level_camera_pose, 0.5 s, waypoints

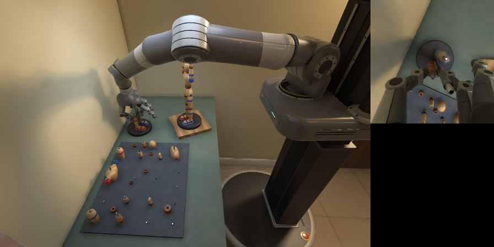R -291 588 793, -4 98 18, 93 -3 36, 16, tips 0 -20 175, 30 99 175, 0 19 178, -30 99 175. Base. Camera 692, -2 63 78, 100 4 0
R427647448496598518593497536016t500500500i500500500m500500500r500500500 B500500500

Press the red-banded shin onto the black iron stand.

R427650448496598518593497536001t500520491m500467484
